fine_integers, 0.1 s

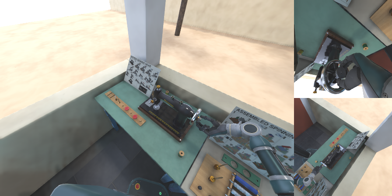R 512 -236 228, 50 87 0, -25 14 -96, 35, tips 15 20 124, 24 71 125, 6 69 125, -10 40 66, -22 39 60. Base. Head 13 49. Camera 129 12 798, 64 15 -75, 22 -98 0
51207,-23630,22762,-14456,6250,-1779,3499,1467,2026,12417,2382,7114,12541,643,6936,12502,-997,4013,6594,-2161,3881,5952,0,0,0,2238,8468

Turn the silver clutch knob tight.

51226,-23629,22787,-14454,6250,-1783,1817,1567,3026,12317,2282,6514,12441,643,6536,12402,-998,4013,6307,-2061,3880,5653,3,13,1,2217,8471
